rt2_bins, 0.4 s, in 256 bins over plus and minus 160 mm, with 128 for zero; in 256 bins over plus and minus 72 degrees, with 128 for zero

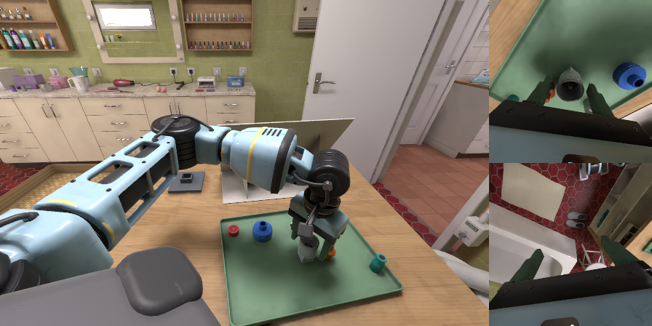R 355 -336 254, 0 0 -100, 0 100 0, 110. L 504 188 55, 0 1 -100, 0 100 1, 66. Base. Head 48 32. Camera 188 67 473, 57 63 -53, 74 -67 0

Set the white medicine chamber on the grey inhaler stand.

0 128 128 128 128 128 128 0 128 128 127 128 128 128 195 128 128 128 128 128
